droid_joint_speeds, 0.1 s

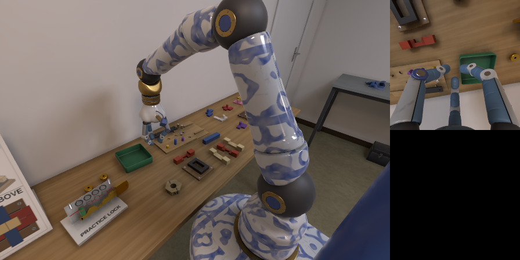R joints -5 25 3 99 -1 57 -46, 515 57 105, -2 1 -100, 59 81 0, 22, tips 0 -19 146, 17 10 146, -17 10 146. Torso joints 517. Base. Camera -22 335 529, 63 -56 -54, -64 -77 5

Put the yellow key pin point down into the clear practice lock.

[0.27, 0.28, -0.17, -0.18, 0.05, -0.11, 0.03, 0.84, 0.000, 0.000, 0.000, 0.000, 0.000, 0.000, 0.000, 0.000, 0.000, 0.000, 0.000, 0.000, 0.00]
